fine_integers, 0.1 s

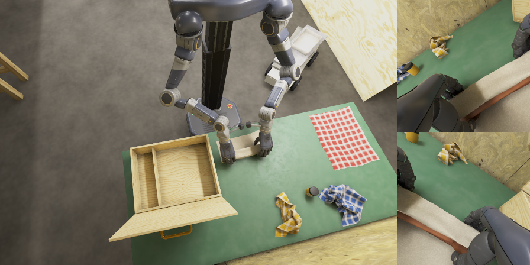R 555 -91 869, 3 14 -99, 100 -1 3, 47, tips 15 16 124, 21 79 126, 4 78 125, -13 79 122, -28 81 110. L 556 71 869, 3 -14 -99, -100 0 -3, 48, tips 15 -16 124, 21 -78 125, 4 -79 125, -12 -79 122, -27 -81 110. Base. Camera 859 -351 2060, -38 9 -92, 24 97 0
55518,-9074,86931,-21690,-21619,-1882,4730,1527,1601,12427,2067,7852,12583,424,7812,12484,-1251,7909,12160,-2800,8108,10962,55567,7105,86910,21550,-21705,1879,4766,1475,-1581,12432,2100,-7825,12539,420,-7869,12522,-1230,-7862,12176,-2747,-8055,10958,0,0,0

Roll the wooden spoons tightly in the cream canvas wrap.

55494,-9055,86950,-21689,-21620,-1891,4674,1524,1581,12469,2067,7709,12569,424,7698,12579,-1251,7754,12162,-2701,7957,10964,55558,7111,86922,21554,-21707,1888,4725,1479,-1556,12424,2100,-7717,12536,420,-7757,12514,-1228,-7821,12177,-2747,-7994,10908,-18,-1,0
